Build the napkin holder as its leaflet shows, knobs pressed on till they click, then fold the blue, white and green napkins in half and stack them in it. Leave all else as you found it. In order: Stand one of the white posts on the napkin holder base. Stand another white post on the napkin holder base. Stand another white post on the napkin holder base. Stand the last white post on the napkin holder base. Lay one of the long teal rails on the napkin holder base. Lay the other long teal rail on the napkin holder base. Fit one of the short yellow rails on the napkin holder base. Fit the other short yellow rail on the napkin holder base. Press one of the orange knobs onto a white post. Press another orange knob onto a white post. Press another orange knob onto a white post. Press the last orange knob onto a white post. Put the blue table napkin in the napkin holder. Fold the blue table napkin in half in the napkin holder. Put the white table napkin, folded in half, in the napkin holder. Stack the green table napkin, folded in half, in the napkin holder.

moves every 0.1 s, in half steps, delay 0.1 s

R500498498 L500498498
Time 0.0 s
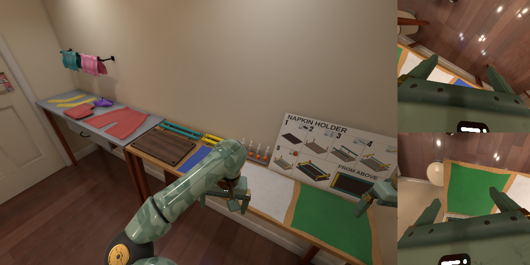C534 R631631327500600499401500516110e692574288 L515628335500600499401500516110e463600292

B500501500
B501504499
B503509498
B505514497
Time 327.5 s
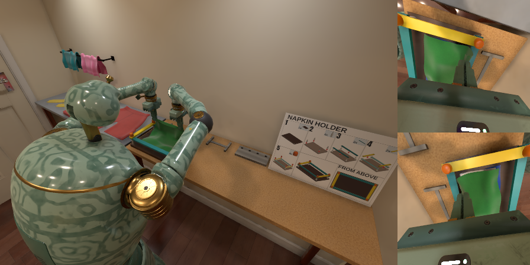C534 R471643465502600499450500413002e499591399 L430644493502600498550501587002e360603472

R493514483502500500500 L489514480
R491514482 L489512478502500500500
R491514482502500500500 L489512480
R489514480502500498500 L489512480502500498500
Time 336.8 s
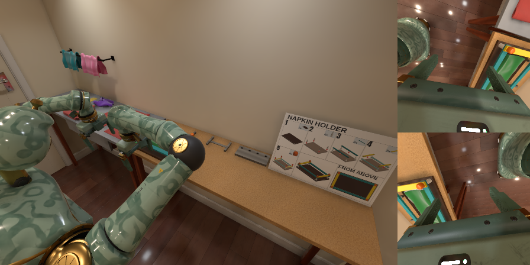C534 R437630390506599512450513414110e489574337 L385629423506599512550487586110e310592423

hold
hold
hold
hold
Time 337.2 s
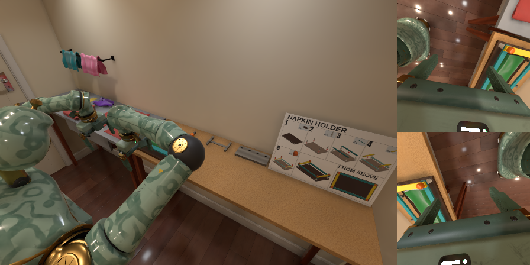C534 R437630390506599512450514414110e489574337 L385629423506599512550487586110e310592423

hold
hold
hold
hold
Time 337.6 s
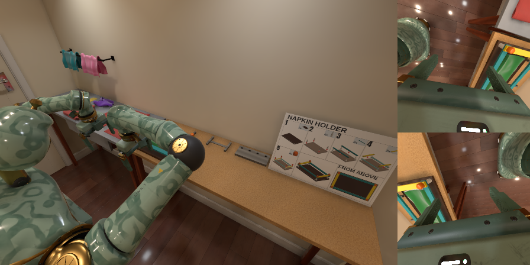C534 R437630390506599512450514414110e489574337 L385629423506599512550487586110e310592424

hold
hold
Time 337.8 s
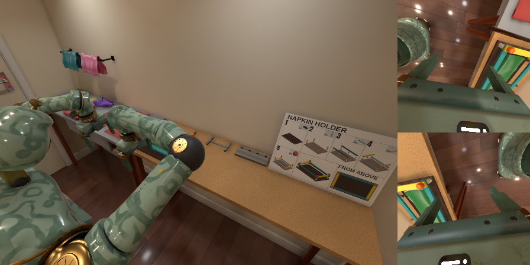C534 R437630390506599512450514414110e489574337 L385629422506599512550487586110e310592424

hold
hold
hold
hold
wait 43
done
